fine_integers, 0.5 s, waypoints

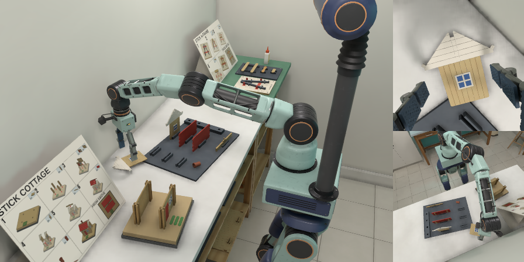R 706 -20 64, -3 -2 -100, 83 -56 -1, 102. Base. Camera -66 1172 1023, 31 -79 -53, -93 -36 0
70631,-1965,6439,27669,14708,-518,10211,0,0,0

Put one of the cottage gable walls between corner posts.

71121,-2091,1927,27599,14658,-510,10210,-2,-10,0
